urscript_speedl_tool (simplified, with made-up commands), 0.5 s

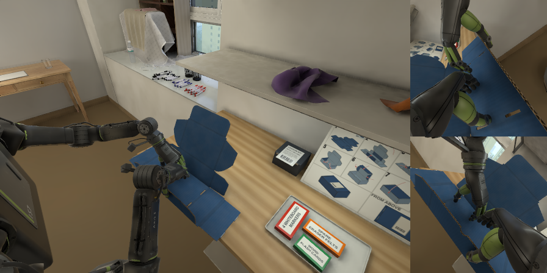R -117 589 462, 5 99 9, 36 -10 93, 76, tips 15 1 124, 21 92 126, 4 91 125, -13 91 121, -27 93 108. L -142 631 562, 6 100 6, -78 1 62, 74, tips 16 -1 124, 21 -90 125, 4 -88 125, -13 -84 122, -28 -86 110. Base. Camera 1518, 0 61 79, 100 -1 0

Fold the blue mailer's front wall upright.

right: speedl(in_tool([-0.008, -0.028, 0.081, 0.28, -0.04, -0.02]), a=5)
right: rq_move(65)
right: set_thumb([0.002, 0.004, -0.001])
right: set_index([0.000, 0.000, 0.000])
right: set_middle([0.000, 0.000, 0.000])
right: set_ring([0.000, 0.000, 0.000])
right: set_little([0.000, 0.000, 0.000])
left: speedl(in_tool([0.000, 0.000, 0.000, 0.00, 0.00, 0.00]), a=5)
left: rq_move(69)
left: set_thumb([0.000, 0.000, 0.000])
left: set_index([0.000, 0.000, 0.000])
left: set_middle([0.000, 0.000, 0.000])
left: set_ring([0.000, 0.000, 0.000])
left: set_little([0.000, 0.000, 0.000])
set_base([0.000, 0.000, 0.000])
